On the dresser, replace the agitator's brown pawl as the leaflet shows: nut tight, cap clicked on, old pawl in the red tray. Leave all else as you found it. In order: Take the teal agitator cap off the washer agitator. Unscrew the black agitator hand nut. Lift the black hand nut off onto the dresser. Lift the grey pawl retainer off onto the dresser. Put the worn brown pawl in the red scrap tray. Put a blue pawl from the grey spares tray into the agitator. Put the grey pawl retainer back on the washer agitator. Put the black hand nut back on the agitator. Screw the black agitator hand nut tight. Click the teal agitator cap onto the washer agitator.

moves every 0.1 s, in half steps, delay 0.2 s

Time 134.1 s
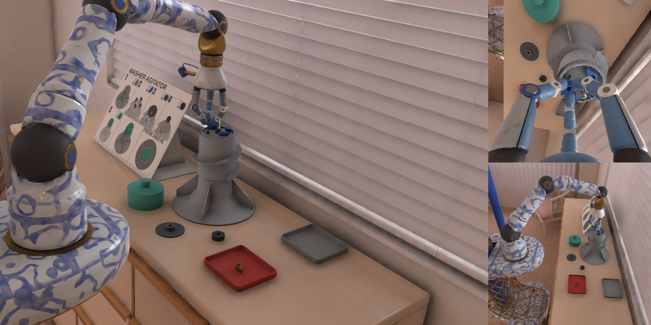C523 R488623599500600500586500551011t500487646i512507646m486508646e436546539

R500510500
R500522500
R500522500
R500518500
R500514500
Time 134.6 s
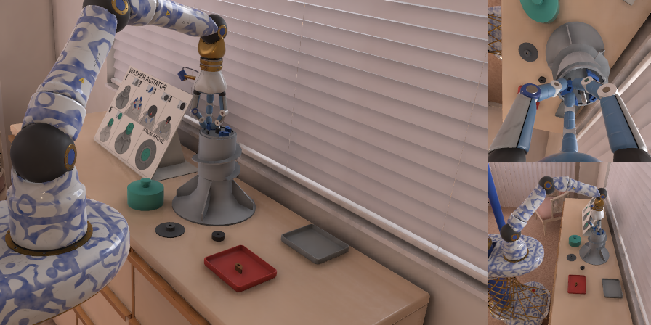C523 R488626599500600500586500551011t500487646i512507646m486508646e436547539

R500510500
R502506499i491492494m509494495
hold
hold
R500502500500498500500t500505498i496496498m505497498
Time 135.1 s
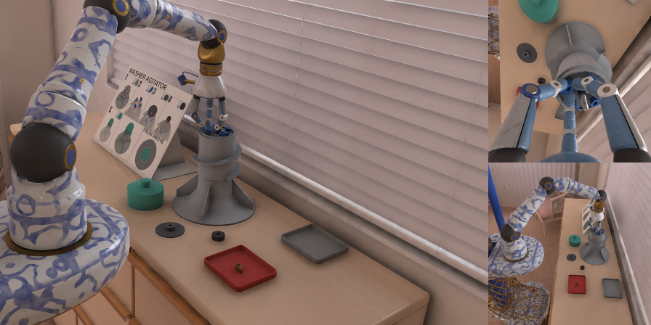C523 R488629599500600500586500551011t500487646i512506646m486508646e436547540

R500500500t500501500i499500500m500499500
R502500499500498500500t500499500i501501500m499500500
Rt500498500m499501500
Rt500498499i502500499m498501499
R500500500t500497500i502501500
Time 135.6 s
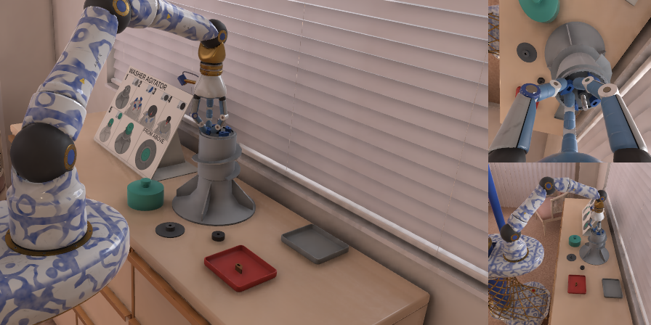C523 R488629599500600500586500552015t500486647i513508647m485508646e436547540

R500492500t500497500i502501500m498501500
R500482500m499500500
R500472500t500498500i502501500m501500500
R500466500m501500500
R499470498m501500501
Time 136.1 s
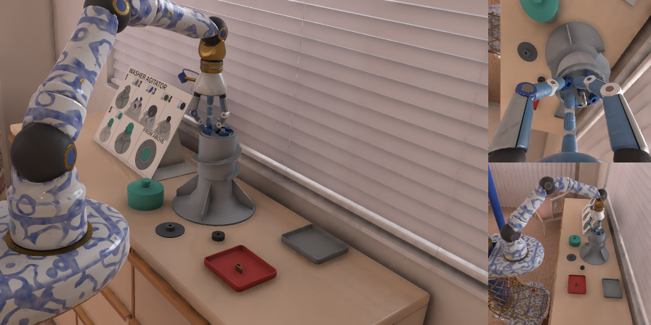C523 R488626599500600500585500552020t500483646i515509646m483509646e436547539

R499480498m500500501
R500490500t500499500
hold
hold
R500486500t500497500i503502500m497502500
